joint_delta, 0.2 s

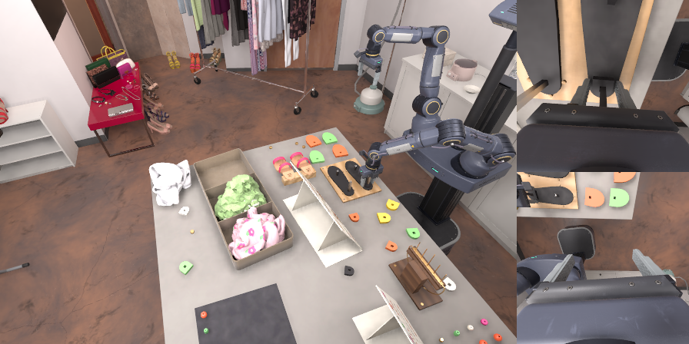R joints 18 -5 6 81 -19 99 -16, 329 -396 432, 0 0 -100, 0 -100 0, 110. L joints -21 67 11 76 -36 52 -44, 502 -59 35, 0 0 -100, -99 11 0, 47. Torso joints 557. Base. Camera 1391 710 1241, -24 -66 -71, -91 41 -7

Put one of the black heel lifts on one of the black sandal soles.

L499500499501499498501506
